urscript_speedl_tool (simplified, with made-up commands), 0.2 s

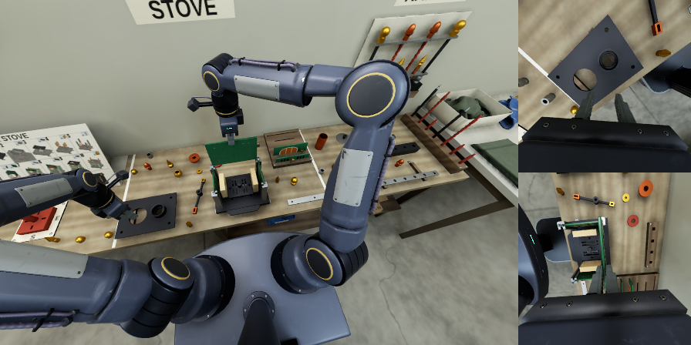R -96 443 408, -4 100 0, -20 0 98, 5. L -474 616 211, 1 100 0, 83 -1 -55, 38. Base. Camera 756, 0 85 53, 100 0 0

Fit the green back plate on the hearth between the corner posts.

right: speedl(in_tool([-0.001, -0.001, 0.022, 0.00, 0.00, 0.00]), a=5)
right: rq_move(255)
left: speedl(in_tool([0.000, 0.000, 0.000, 0.00, 0.00, 0.00]), a=5)
left: rq_move(167)
set_base([0.000, 0.000, 0.00])
